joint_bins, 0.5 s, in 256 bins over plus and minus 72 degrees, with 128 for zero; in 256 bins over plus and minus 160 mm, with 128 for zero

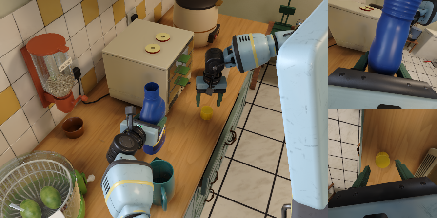R joints -42 101 37 98 -86 68 -96, 398 -527 935, 1 1 -100, 94 35 1, 71. L joints 92 -8 -84 50 138 -39 110, 529 -262 1069, -5 -95 -31, -100 5 1, 64. Torso joints 486. Camera 264 362 1784, 24 -66 -71, -94 -34 -1

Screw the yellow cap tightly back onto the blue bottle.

128 128 128 127 128 128 127 165 128 128 128 128 128 128 128 143 128
